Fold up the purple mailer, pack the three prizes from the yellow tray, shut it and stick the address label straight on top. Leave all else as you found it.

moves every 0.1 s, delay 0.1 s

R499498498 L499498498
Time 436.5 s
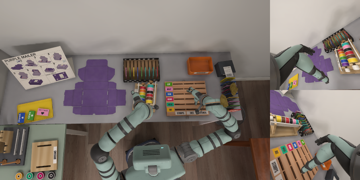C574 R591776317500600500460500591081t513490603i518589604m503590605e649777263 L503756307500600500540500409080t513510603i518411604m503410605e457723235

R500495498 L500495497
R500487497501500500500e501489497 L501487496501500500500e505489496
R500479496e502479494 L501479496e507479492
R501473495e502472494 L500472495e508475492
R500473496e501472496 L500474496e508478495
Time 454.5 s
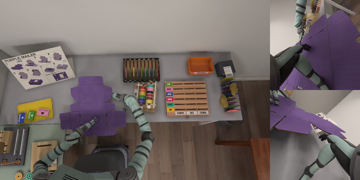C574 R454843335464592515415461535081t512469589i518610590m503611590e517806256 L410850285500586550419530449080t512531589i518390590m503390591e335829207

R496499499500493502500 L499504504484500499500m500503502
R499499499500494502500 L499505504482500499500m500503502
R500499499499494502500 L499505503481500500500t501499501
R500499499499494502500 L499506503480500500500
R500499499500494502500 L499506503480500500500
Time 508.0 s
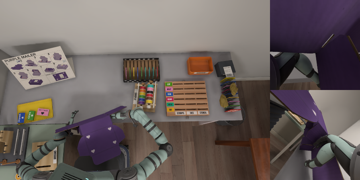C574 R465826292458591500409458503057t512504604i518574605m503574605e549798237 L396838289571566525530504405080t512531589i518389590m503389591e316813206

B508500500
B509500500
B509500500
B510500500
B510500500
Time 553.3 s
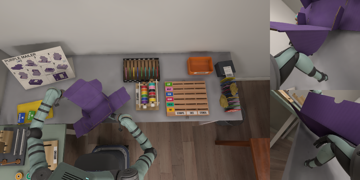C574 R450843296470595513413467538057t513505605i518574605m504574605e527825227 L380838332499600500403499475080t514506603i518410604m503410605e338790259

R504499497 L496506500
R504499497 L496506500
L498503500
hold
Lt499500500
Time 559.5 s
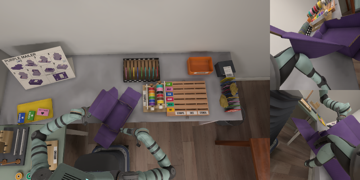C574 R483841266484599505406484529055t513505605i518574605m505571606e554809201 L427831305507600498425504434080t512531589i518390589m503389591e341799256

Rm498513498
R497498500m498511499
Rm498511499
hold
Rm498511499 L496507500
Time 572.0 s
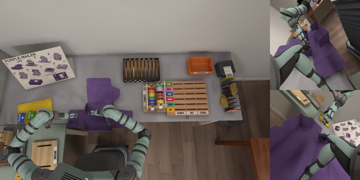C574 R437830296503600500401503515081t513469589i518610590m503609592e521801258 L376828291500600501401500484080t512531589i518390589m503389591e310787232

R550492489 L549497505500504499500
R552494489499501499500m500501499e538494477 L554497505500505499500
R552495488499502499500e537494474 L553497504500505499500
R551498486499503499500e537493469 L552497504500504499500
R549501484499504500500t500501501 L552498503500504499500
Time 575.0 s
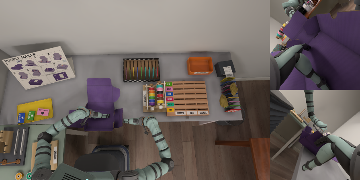C574 R484831285456590504411456509070t513497605i518580605m504580606e551807219 L430851295502600500400502496080t513532589i518390589m503388590e347807253

R468480512500495498500t501526499i500485501m500493499 Lt501498502m501506504
R464485507500497499500t502532494i499479498m500489499
R470489502t499489499i500504499m500499500
R484494500m500503501
Rm499506501
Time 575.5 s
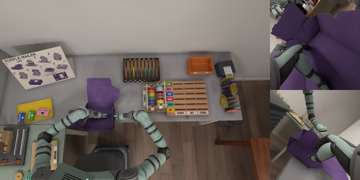C574 R468823289458591501409458503034t513521604i517565606m504570605e546806231 L430851295502600500400502497080t513531589i518390589m504388590e347807253

Rm499505501 Lm500507504
Rm499504500
hold
hold
R498499500m500502499 Lm501507504
Rm501501499
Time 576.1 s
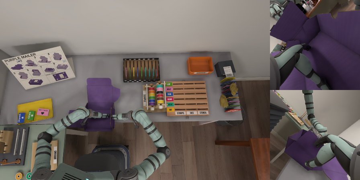C574 R468823289458591501409458503058t512504604i517574606m503576606e546806231 L430851295502600500400502497080t513531589i518390589m503388590e347807253

Lm501508504
R499499500
Lt501498503
R502499500m500500501
R518502499500503498500 Lm501508505
R537506497500507495500
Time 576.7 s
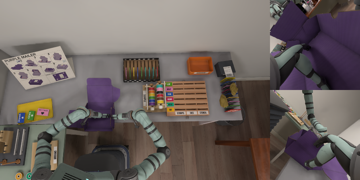C574 R471823289459591502409459505058t512504604i517574606m504576605e548805229 L430851295502600500400502497080t513531589i518390589m504389590e347806254

R544508495499509491500m500499500 Lm501509505
R542509494498510487500t500497500i500503500m500502500 Lt500497502
R537501495497509485500i500504500m500503500
R532490497496507484500i500503500m500502500
R521478498496504483500t500495500i500505500m500505500 Lm501509505
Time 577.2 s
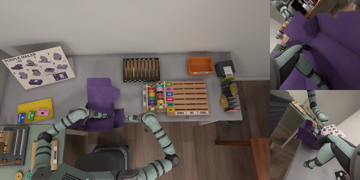C574 R494825287482598504404481522063t512502604i518577606m504577606e559792220 L430851295502600500400502496080t513531588i518390589m503389590e347807253

R508467499496502483500t500497500i500503500m500502500
R490462501496501485500t500493500i500507500m500507500
R475463503497500487500t500497500i500503500m500503500 L497504498m501510505
R463475504497500488500t501493499i500506499m500507500 L497496498
R455490505497500489500t501497500i500502500m500503500 L498484499t501497503
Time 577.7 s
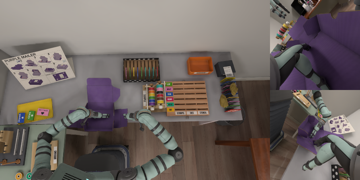C574 R488809288510599497404510524076t512495604i518584606m504584606e557776236 L430851295502600500400502496080t513531589i518390589m504392592e347806253

R452499505497500490500t500492498i500508498m500508499e467504547 L498467500
R453502503498500490500t500498500i500501500m500502500 L497454498t500501499m499495498
R458507501498502490500t500495498i500506498m500506498 L488456492500499500500t500502498m499492496
R464513499498504491500t500497499i500503499m500502499 L476465486500498499500m499492496
R466515498498505492500t500492496i500508496m500507496 L464478482500498499500
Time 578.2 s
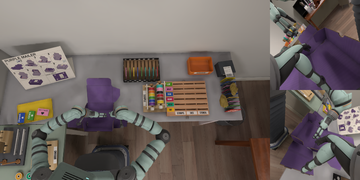C574 R464813290531595491409532527081t513487602i518591604m503591604e538776258 L422830291502600501400502494080t513530589i518390589m503391592e338796256

R467516499497505491500t500497498i500502498m500502499 L456489479499498499500
R468516499497505491500t500494496i500507495m500507496 L454496476499497499500
R469517498498507492500t500498498i500503498m500500501 L456499473500497499500
R470518496498509493500t500497499i500510495m500504498e465508514 L464502465503497497500e463501456
R471519495497511494500t500499500i500502499m500497502 L473507457506496495500
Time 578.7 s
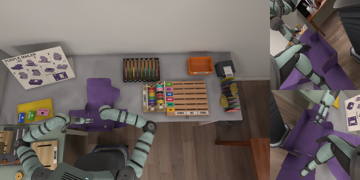C574 R448822289543588481419547535081t513482600i517594602m503596602e518777269 L402829278506600503401506489080t513531589i518390589m503390591e316793237

R472521494497512495500t500498498i500506496m500503497 L479510453508495494500
R473522494498512495500i500500499m500499500 L484510453508496494500
R479527495499511497500t500498498i500506495m500506496 L491506469505498496500
R487532496500508499500t499492494i500511491m500510493 L497502489
R495528498500505501500t500489491i500514489m500512491
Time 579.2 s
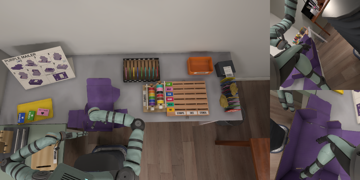C574 R435837286545583468432555548081t513478597i517599599m503601599e503783272 L394833260514598515402516485080t513531589i518390589m503390591e305793213

R500520499i500511491m500510492
R501509499 L502499499
R502506498m500509496
Ri501503497m500509496
Rm500510497
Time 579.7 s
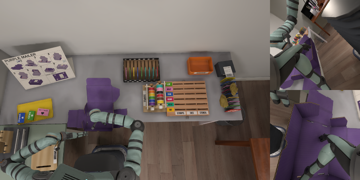C574 R434841286542585469431552551081t513469589i517609590m503606592e503786271 L395833260513598515402516485080t513531589i518390589m503390591e305793213

Rm500510497
Rm500511497
Ri500500501
Rm500512496
Ri500499501
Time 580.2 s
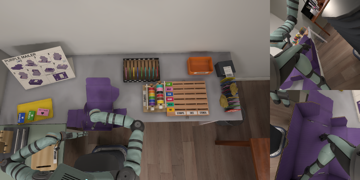C574 R434841286542586470431551551081t513469589i518611589m504609591e504787271 L395833260513598515402516485080t513531589i518390589m503390591e305793214

Rm500511497
Rm500510497
hold
hold
hold
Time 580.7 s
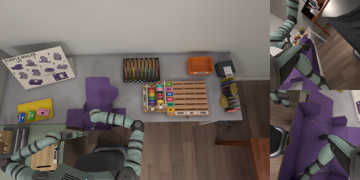C574 R434841286541586470431551551081t513469589i518610589m504614589e504787270 L395833260513598514402516485080t513531589i518390589m503390591e305793214

Rm500505499
Rm500503500
hold
Rm499501501
Rm499500502
Rm499499503 L501500500
Rm500498503 L507509499502498499500
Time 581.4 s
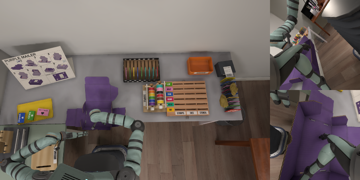C574 R434841286541586470431551551081t513469589i518610589m503615588e504787270 L395833260513598515402516485080t513531589i518390589m503390591e305793214

Rm500497504 L513520498505497498500
Rm500496504 L516525498506496498500e516536484
Rm500496505 L516524498506495498500
Rm500495505 L511514498504497499500
Rm500494505
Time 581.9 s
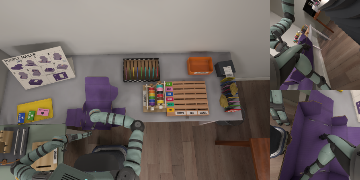C574 R434841287541586470431551551081t513469589i518610589m503615589e504787270 L402844260516596524404521480080t513531589i518390589m503390591e312808206

Rm500493505
Rm500493506
Rm500493506 L501499499
R504505497m500493506 L501499499
Rm500493506
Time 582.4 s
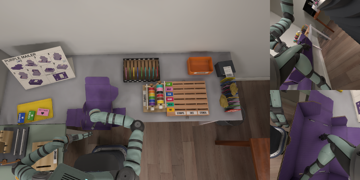C574 R434841287541586470431551551081t513469589i518610589m503612590e504787270 L402845260516596524404521480080t513531589i518390589m503390591e312809206

Rm500493506
hold
Rm500494505
hold
hold
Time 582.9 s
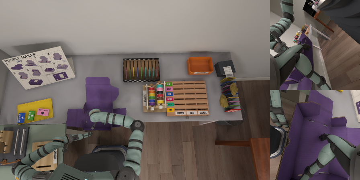C574 R434841287541586470431551551081t513469589i518610589m503609592e504787270 L402845260516596524404521480080t513531589i518390589m503390591e312809206

hold
Rm500497503
Rm500498503
hold
Rm500500502
hold
R504505497497501497500m500501501 L502498503
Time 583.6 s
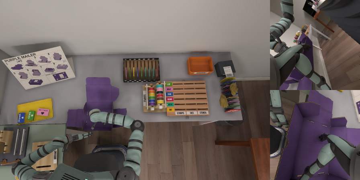C574 R434841287541586470431551551081t513469589i518610589m503608592e504786270 L402845260516596524404521480080t513531589i518390589m503390591e312809206

R503504496498503498500 L504496509
R502504496498505498500m500502501 L506495512
R501503496497507497500m500502501 L506495513
R500503495496509497500m500503501 L504495514
R499503495496510497500 L502495514
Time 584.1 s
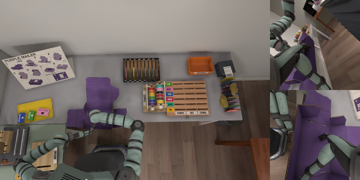C574 R433841285538586466436551557081t513469589i518610589m504609592e504786271 L404843265516596524404521480080t513531589i518390589m504390591e314809213

R499503496497510497500 L502496510
R499503496497509497500m500503500 L501497505m499498499
R500506494499507499500m500503500 Lm498498499
R503510494503503503500
R505510494503501504500 Lm497498499
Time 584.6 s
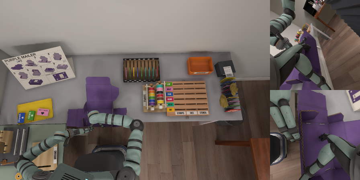C574 R431842284531588463445548568081t513469589i518610589m503610591e505786270 L404842269515596524404520480080t513531589i518390589m505390592e315808215

R504508496
Lm497497498
Rm501501500 Lm496497498
R503507498498499499500t499500500
Rm502501500
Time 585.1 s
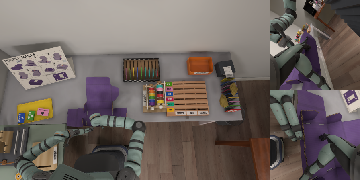C574 R431842283528590466444544570081t513469589i518610589m502611591e506787270 L404842269515596524404520480080t513531589i518390589m505390591e315808215

Lm496497498
L492496498497501501500m495497498
L477491492491503503500
Rm502501501 L466487494487502504500e477461502
Rt498500500 L462484503486499504500m500501501e481461503
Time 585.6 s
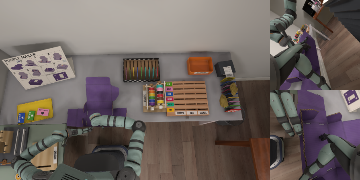C574 R432842283528590466444544570081t514468589i518610589m503611590e506787270 L397840266513598516403516482080t513531589i518390589m500387589e308798216

L462483510485497503500m502502501e485464504
L463483515485495503500m502503502
L471487518486493502500
Rt497501501 L483491520486490500500
Rm503500502 L493495521487488499500
